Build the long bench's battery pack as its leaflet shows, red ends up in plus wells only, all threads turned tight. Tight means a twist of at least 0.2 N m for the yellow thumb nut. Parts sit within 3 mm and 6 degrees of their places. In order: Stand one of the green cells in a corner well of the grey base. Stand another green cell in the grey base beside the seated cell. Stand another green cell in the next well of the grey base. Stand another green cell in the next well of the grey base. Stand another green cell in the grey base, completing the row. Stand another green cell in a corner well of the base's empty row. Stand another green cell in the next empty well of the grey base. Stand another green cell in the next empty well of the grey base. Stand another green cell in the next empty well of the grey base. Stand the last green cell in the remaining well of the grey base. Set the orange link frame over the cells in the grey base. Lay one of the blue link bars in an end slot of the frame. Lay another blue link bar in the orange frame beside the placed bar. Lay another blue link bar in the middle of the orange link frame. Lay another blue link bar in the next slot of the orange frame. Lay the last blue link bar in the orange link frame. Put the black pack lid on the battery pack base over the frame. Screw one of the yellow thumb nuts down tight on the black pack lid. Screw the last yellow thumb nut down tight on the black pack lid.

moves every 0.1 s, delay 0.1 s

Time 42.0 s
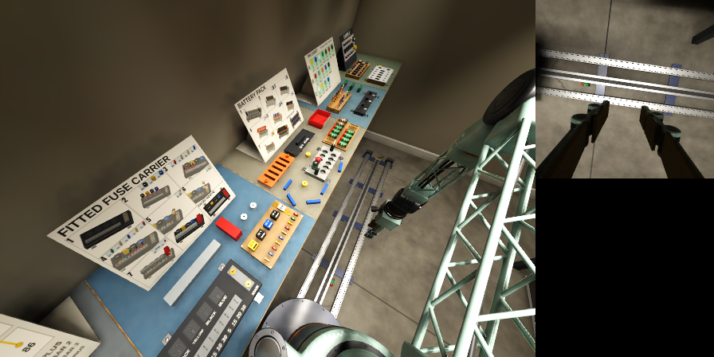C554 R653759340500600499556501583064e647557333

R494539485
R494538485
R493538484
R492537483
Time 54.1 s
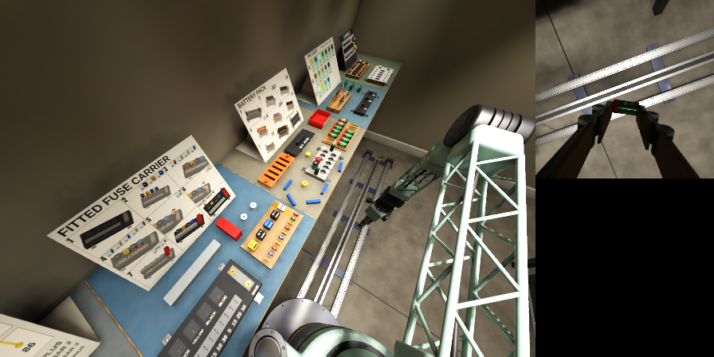C554 R661771364501600500590499544049e643570339

R505451526500507501500
R504451525500507501500
R503451524499507500500
R502450523500506500500
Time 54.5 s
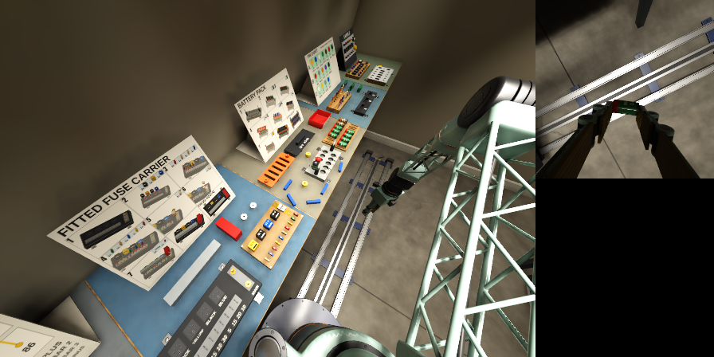C554 R663749375500600500594500534049e638553338

R500449522500506500500
R500450521500507501500
R499450519499507501500
R498450517499506501500
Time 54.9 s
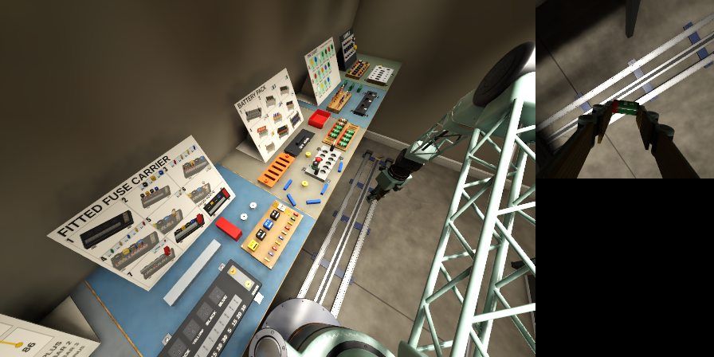C554 R663727385500600500597500524049e632537335

R497451516500506500500
R497452515500506500500
R496453513500506500500
R495454511500506501500
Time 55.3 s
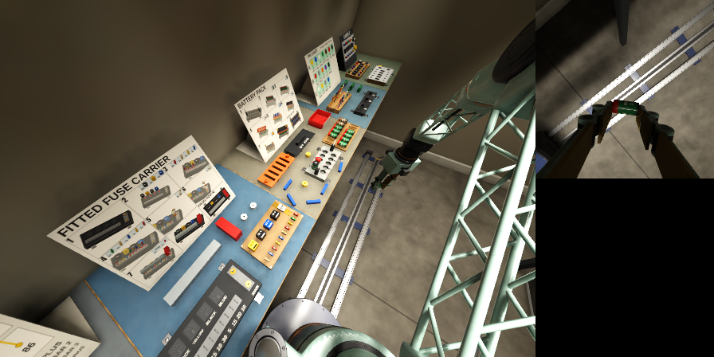C554 R662705391501600500599499514049e626523331

R495455510500505501500
R495456510499505501500
R494457508499505501500
R494460506499505500500
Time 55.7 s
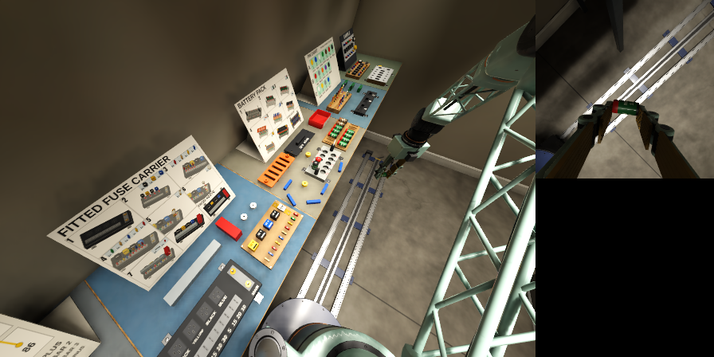C554 R659685396500600500600500506049e620511327

R494462506500505500500
R493463505500505500500
R494465504500504501500
R494467503499504501500
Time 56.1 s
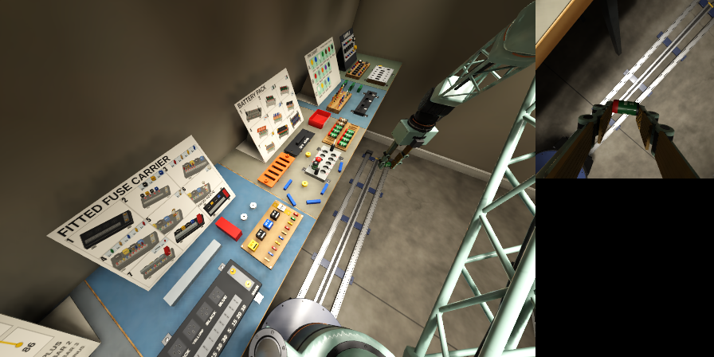C554 R656668398501600501600499499049e615501322

R495470503499504501500
R494472503500503500500
R494474501500503500500
R494476501
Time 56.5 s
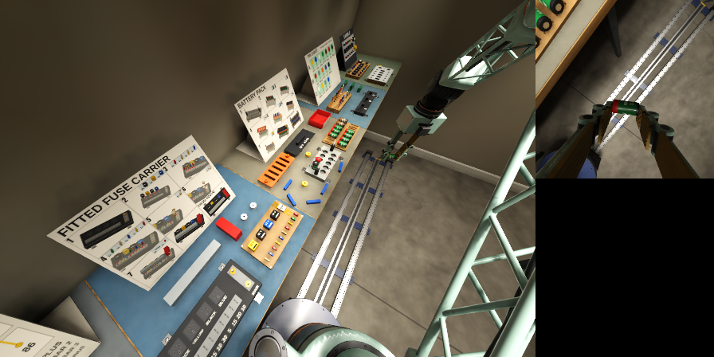C554 R654655399500600501600500493049e611494318

R495478500499502501500
R496482500499503501500
R497485501
R497486501500501500500
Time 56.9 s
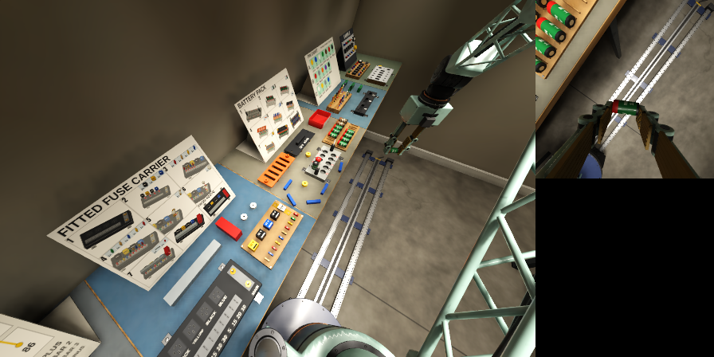C554 R652646399500600500599500489049e608490315

R497489500500501500500
R498492499500501500500
R499495500500501500500
R500497500
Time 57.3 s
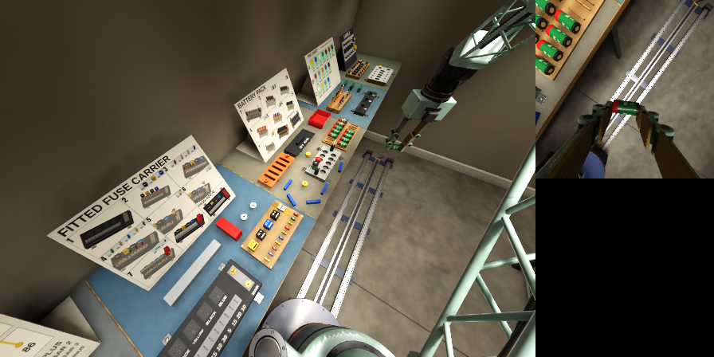C554 R651642399500600500599500488049e607488314

R500498500
hold
hold
R500500502500501500500
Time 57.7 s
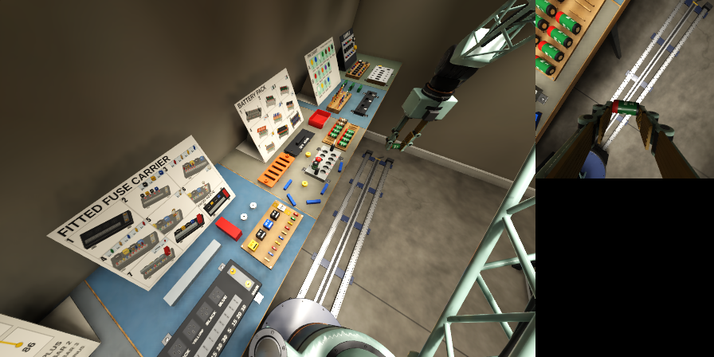C554 R651641399500600500599500487049e607488314

R496500510500504500500
R492500520500506500500
R489502531500508500500
R486505540500510500500
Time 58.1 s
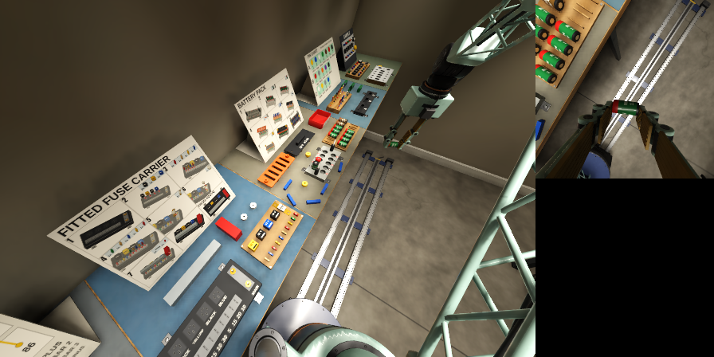C554 R649641405500600500598500481049e606492319

R482506550501510500500
R480507555501509499500
R479507558502509499500
R479507558502510500500
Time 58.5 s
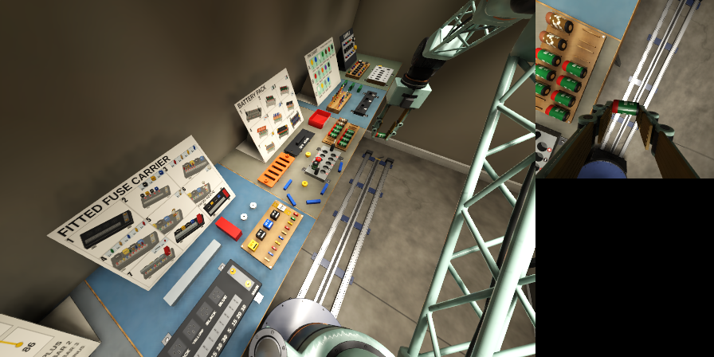C554 R641643427500600498594499466049e601508333

R480506556503510500500
R481507555503510500500
R483506548503510500500
R486507539502509500500
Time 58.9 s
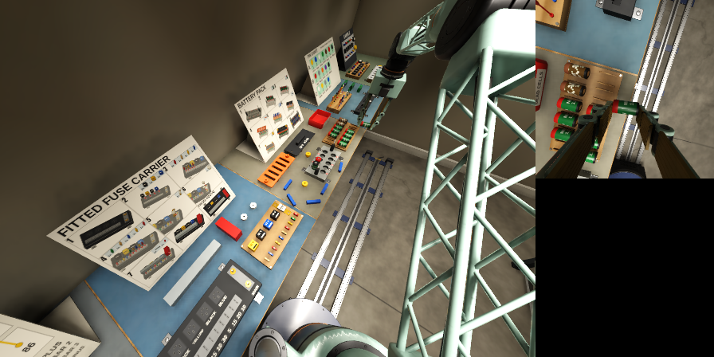C554 R632646451500600498588499452049e597528347

R492509526503507500500
R496512514503504500500
R499507505502502500500
R500502501
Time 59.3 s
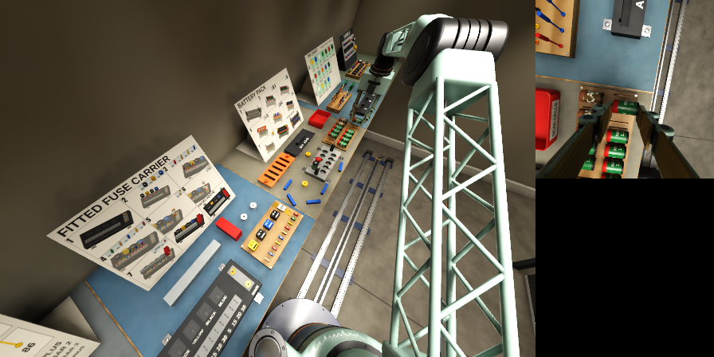C554 R628650461500600499583500444049e596537352

R500500500
R500500500
hold
R500502500
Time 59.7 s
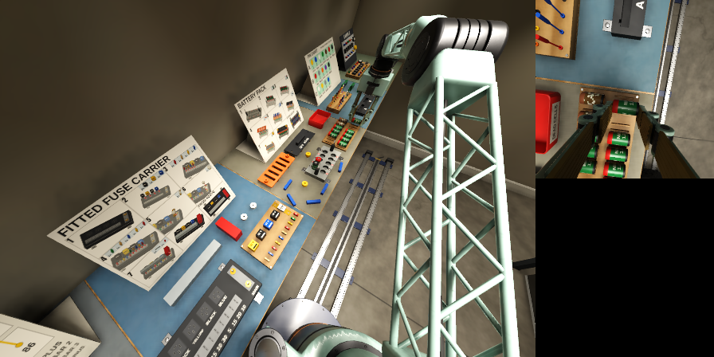C554 R628650461500600500583500444049e596537351

R500504500
R499506501
R499506501
R500506500
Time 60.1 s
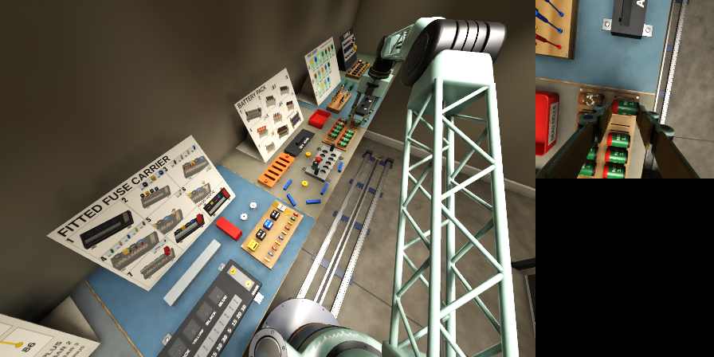C554 R628652461500600500583500444049e596538352

R500505499
R500504500
R500505500
R500506500
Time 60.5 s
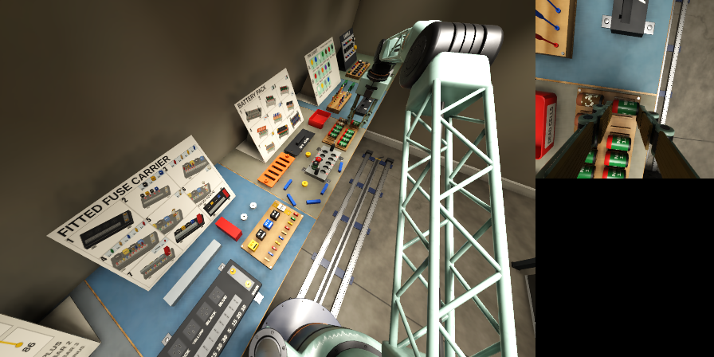C554 R628655461500600500583500444049e596539352

R500505500
R500503500
R500502500
hold
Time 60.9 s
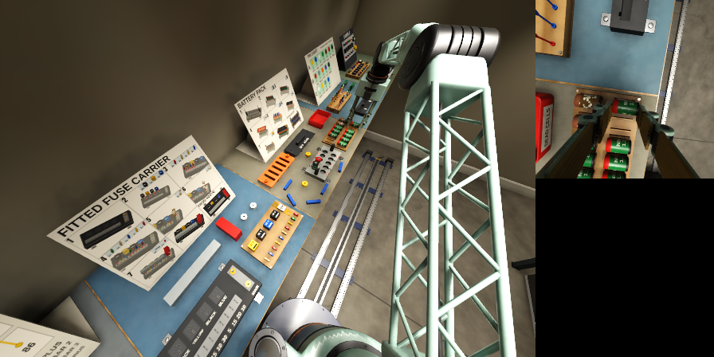C554 R628657461500600500583500444049e596540353

hold
R500500500500500500510
R500500500500500500505
hold
hold
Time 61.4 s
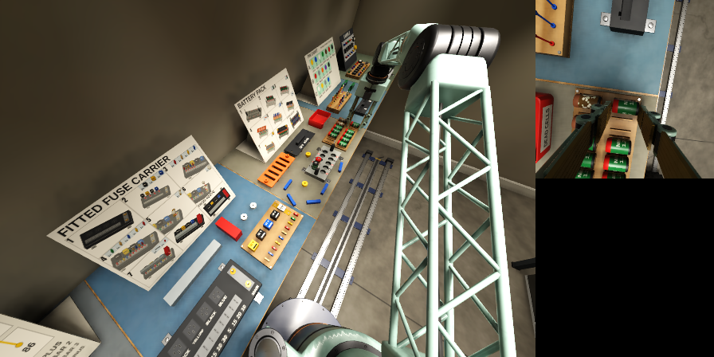C554 R628657461500600500583500444058e596539353

hold
hold
R500495500500501501500
R501485500500503503500
R502480500500509506500
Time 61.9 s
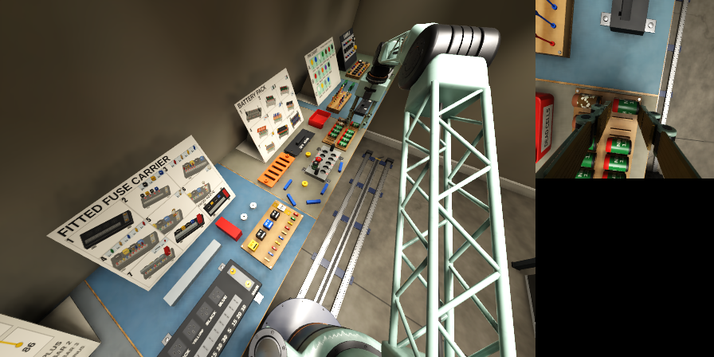C554 R628655461499600500582501443054e597539352

R504484500500517512500
R505492500499524518500
R508496499499529522500
R507498499498532525500
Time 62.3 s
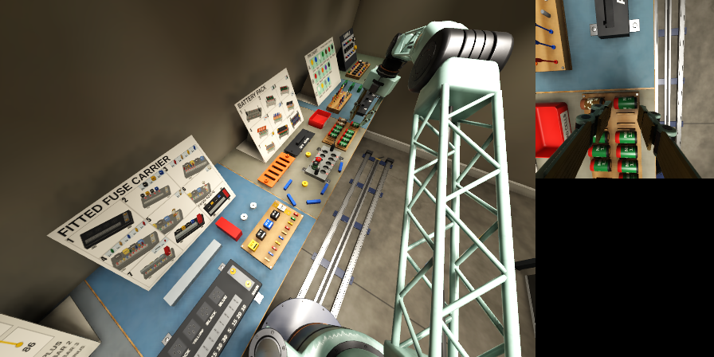C554 R630649461481598502561514422054e608544350

R508499499498534526500
R508500499497534527500
R508498497497534528500
R508499498496533527500
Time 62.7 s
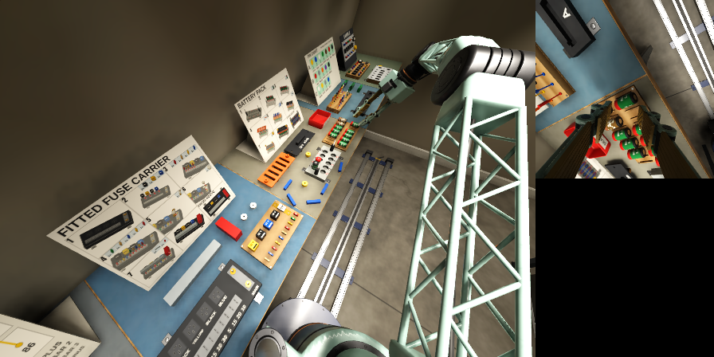C554 R633648461452586516508522403054e624547344

R506498497496531527500
R505500498496528524500
R504500497497523521500
R502502497498518517500
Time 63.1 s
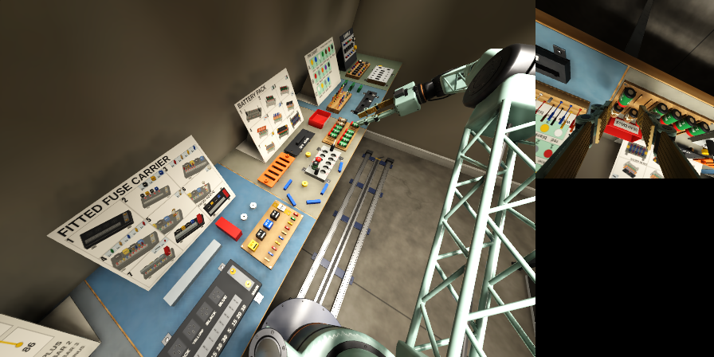C554 R635647460435567536459510409054e634542337

R502508498498513511500
R501510499499508507500
hold
hold
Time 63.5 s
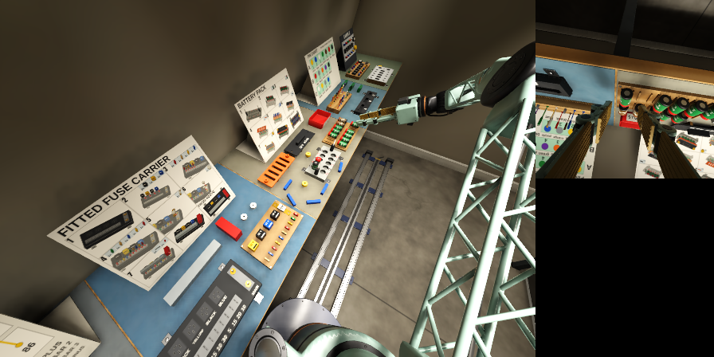C554 R635650459432557547443500418054e637542335

hold
hold
R500501500499500500475
R500503500
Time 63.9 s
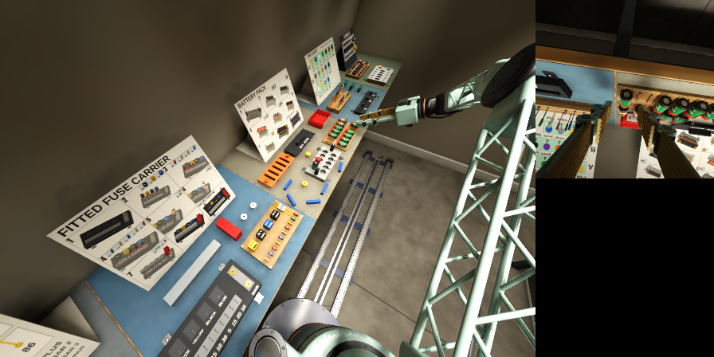C554 R635650459432557546444500417054e637542335

R500506501
R500506501
R500506501
R500505500
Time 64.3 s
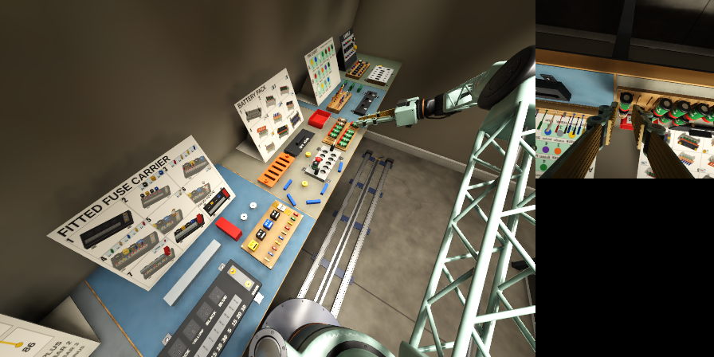C554 R635652460432557546444500417029e637544336

R500506500
R500505500
R500505500
R500505500
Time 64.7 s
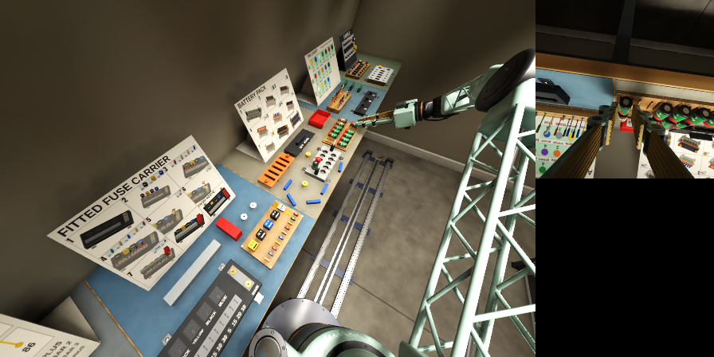C554 R635655460432557546444500417029e637546336

R500504500
hold
hold
R500500500500499500488
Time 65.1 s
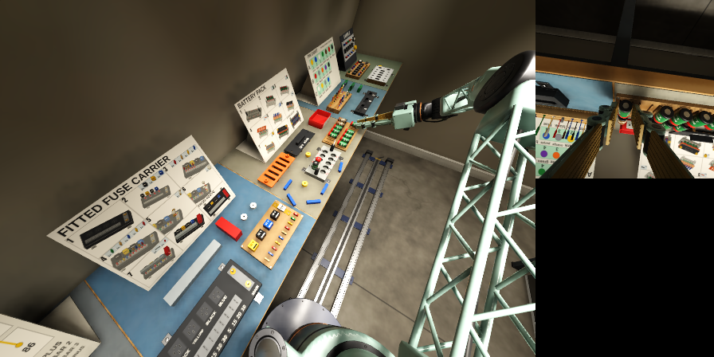C554 R635656460432557546444500417029e637546336

hold
R500500500500500500500
hold
R500499500
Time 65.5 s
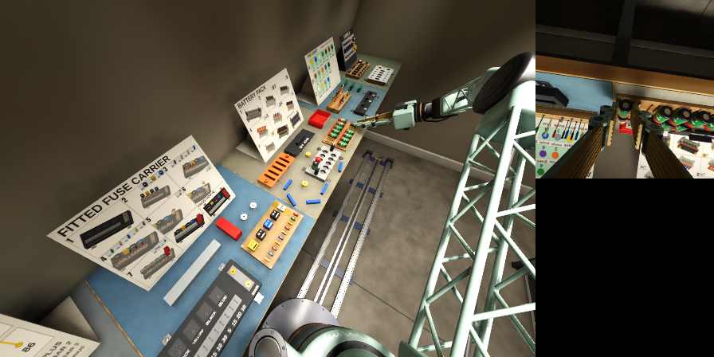C554 R635656459432557546444500417025e637547336

R500490500503497497500
R499479500506492495490
R495471495510486491500
R489468490515480488500
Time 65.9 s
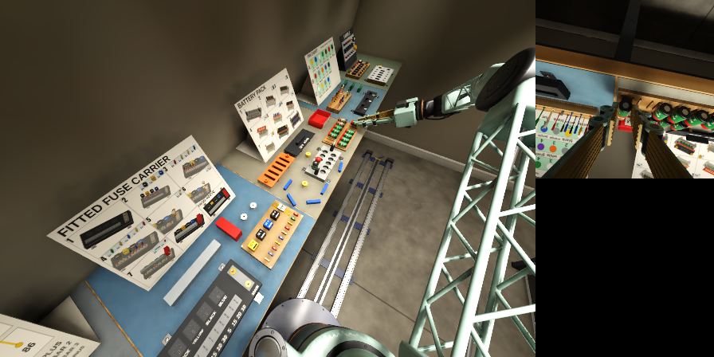C554 R635650459432558544451508413025e636542335

R484463485519474485500
R482461482521470483500
R480461480522468483500
R479463478522467483500
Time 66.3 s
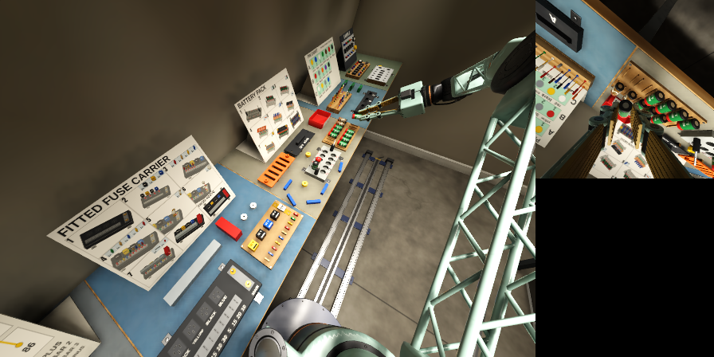C554 R628634453431563536493544410025e630527332

R477472476522468485500
R474482474520469487500
R472492472519469488500
R471497470519469489500
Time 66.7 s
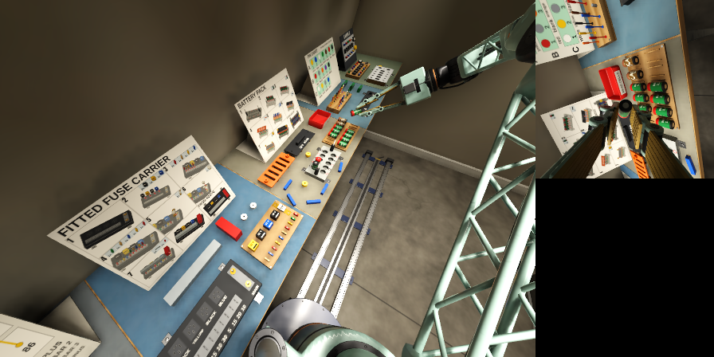C554 R618624442432568526542566438025e621512327

R470499470519469490500
R470500470518469491500
R470499469518468491500
R470500469518467492500
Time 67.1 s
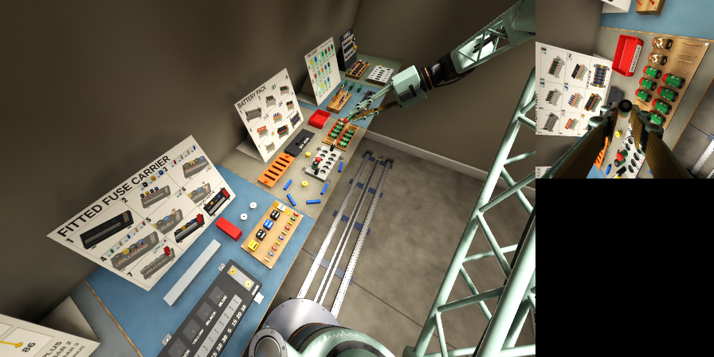C554 R605623429433572517571569486025e613501323

R469499469518467493500
R470500469518466494500
R470501469519466495500
R471504472519466496500
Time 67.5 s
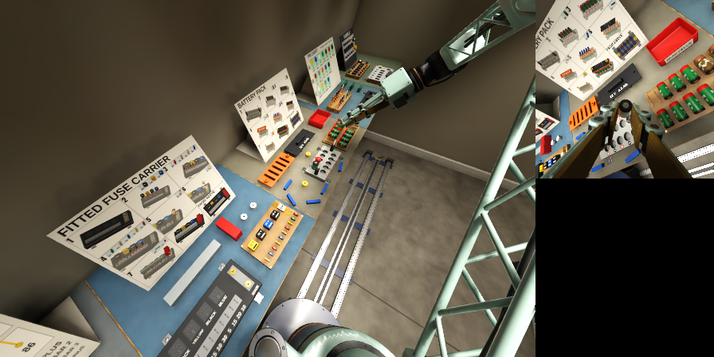C554 R591623415435576507571557542025e604493320

R475509475518465497500
R479515479517465498500
R481520481517465499500
R482522483517466500500
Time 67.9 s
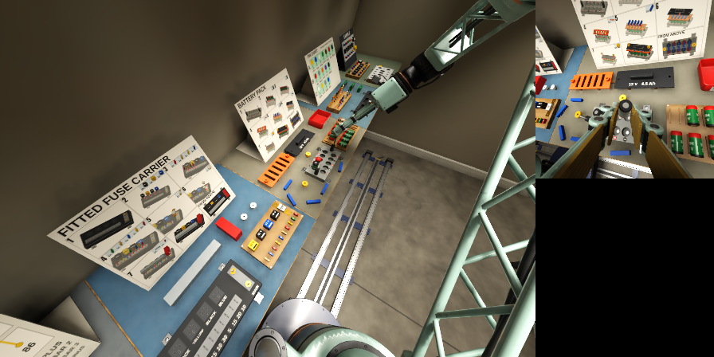C554 R581628405438578496538535586025e598491321

R483521484517467499500
R484520485517468499500
R487521488514473499500
R491523491511479499500
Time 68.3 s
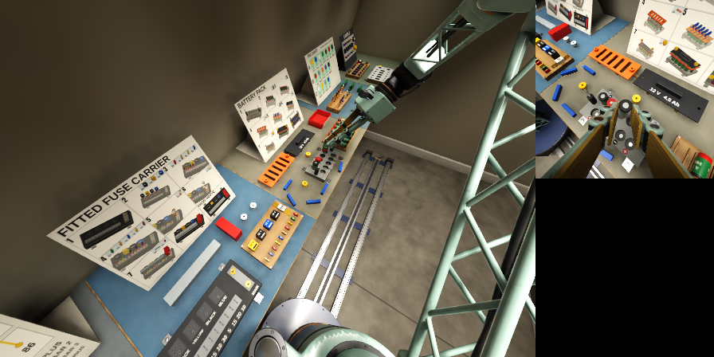C554 R573637398442581487492510599025e593493324

R494522495507486500500
R498519498504492500500
R501512500
hold
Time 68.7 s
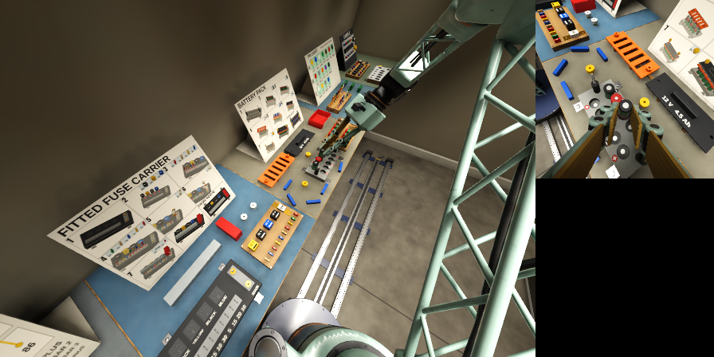C554 R571646396445582484473500596025e592496328

R500499500
hold
hold
hold
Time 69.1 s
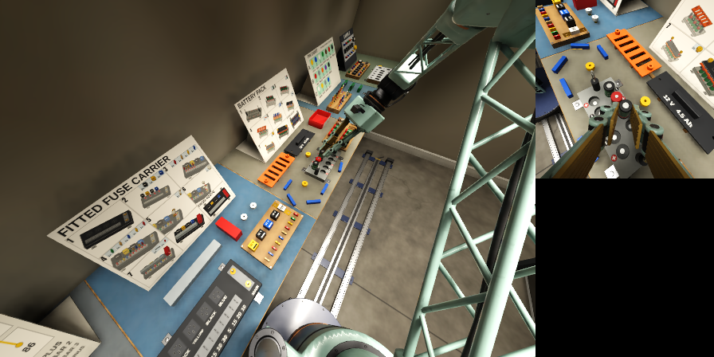C554 R571646396445582484473500596025e591496328

R501501500
R501503500
R500505500
R500506500
R500506500
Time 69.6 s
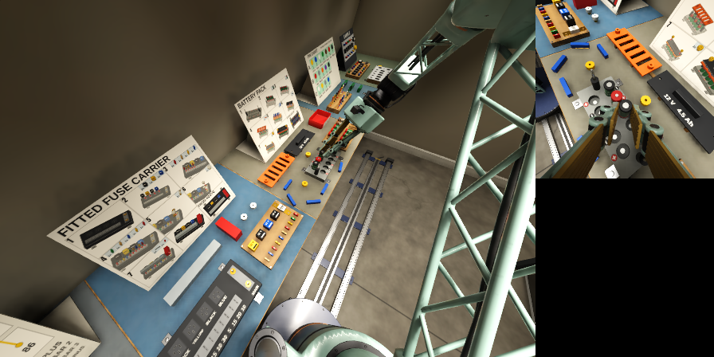C554 R571648396445582484473500596025e592497328

R501506500
R500506500501500499500
R500505500
R500502500
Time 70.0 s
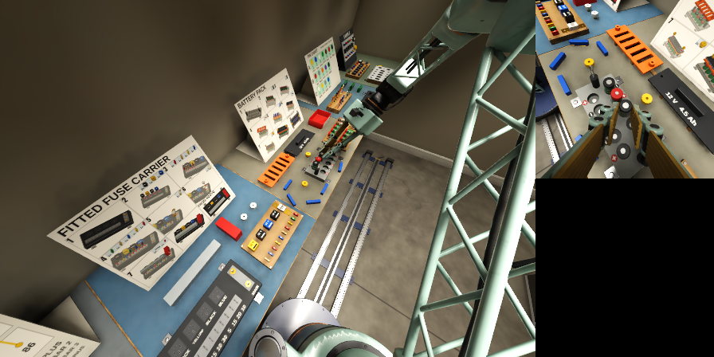C554 R571651396445582485473500596025e592498329

hold
hold
R500500500500500500510
R500500500500500500504
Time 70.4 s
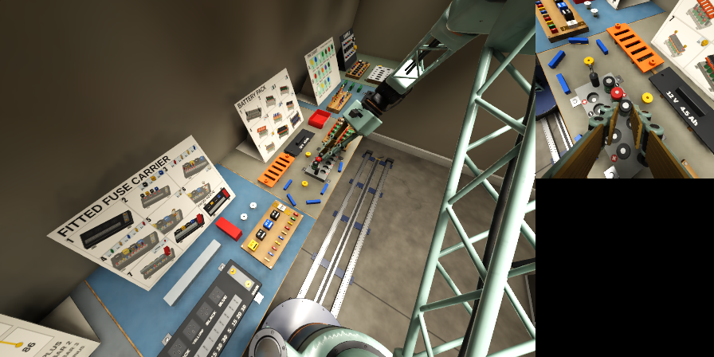C554 R572651396446583485473500596025e592498329

hold
hold
R500494500499500499500
R500482502497500497500
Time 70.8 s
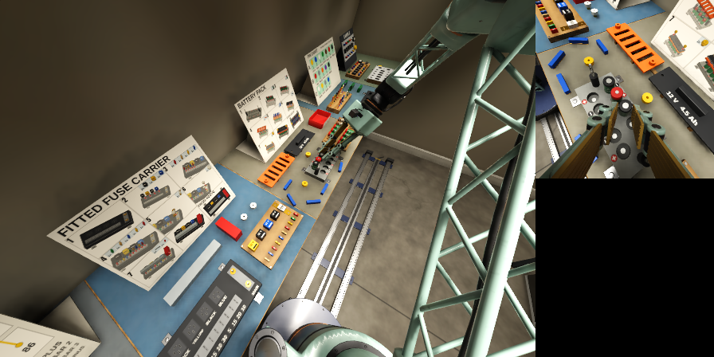C554 R572651396446583485473500596029e592498329

R502475507493500493500
R504477515489501488500
R506481523485502483500
R509482530483503479500
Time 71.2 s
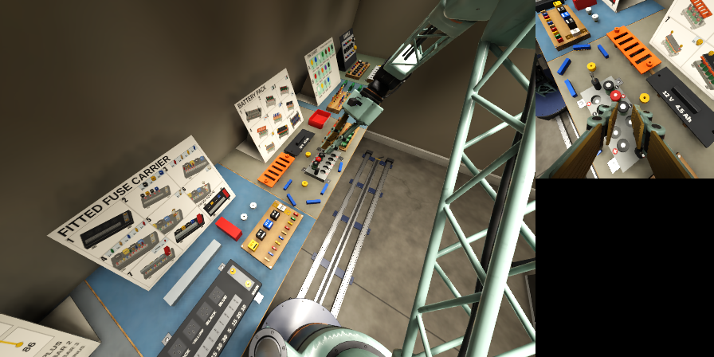C554 R573641401457587475476515596029e584498332

R511486536484503475500
R512494540487505472500
R513500542490507469500
R514503542493508468500
